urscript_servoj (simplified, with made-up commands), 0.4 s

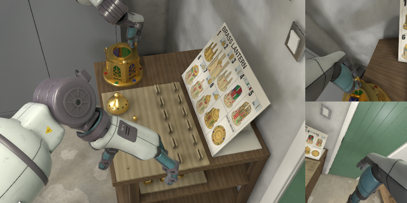R joints 79 97 -54 132 67 -81 64, 492 -488 428, 0 -1 -100, 90 -44 0, 119, tips 21 -14 152, 30 130 154, 6 130 155. L joints 96 46 -105 105 45 -85 113, 706 254 139, -1 0 -100, -71 -71 0, 5, tips 22 -40 153, 24 -76 155, 9 -55 93. Torso joints 542. Base. Camera 382 -878 1109, 22 62 -75, 95 -32 2
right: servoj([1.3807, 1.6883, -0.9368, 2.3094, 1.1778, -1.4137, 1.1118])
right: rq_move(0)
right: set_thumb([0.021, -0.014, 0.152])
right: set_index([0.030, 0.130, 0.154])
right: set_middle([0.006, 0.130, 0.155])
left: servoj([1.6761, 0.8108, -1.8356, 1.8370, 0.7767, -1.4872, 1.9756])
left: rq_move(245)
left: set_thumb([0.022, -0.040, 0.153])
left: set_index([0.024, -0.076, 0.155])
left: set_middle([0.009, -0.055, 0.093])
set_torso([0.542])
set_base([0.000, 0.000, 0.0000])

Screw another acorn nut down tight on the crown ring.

right: servoj([1.3810, 1.6877, -0.9360, 2.3081, 1.1774, -1.4143, 1.1107])
left: servoj([1.7412, 0.9721, -1.9254, 1.8777, 0.7571, -0.8942, 1.2569])
left: rq_move(255)
left: set_thumb([0.022, -0.055, 0.149])
left: set_index([0.026, -0.062, 0.150])
left: set_middle([0.009, -0.054, 0.086])
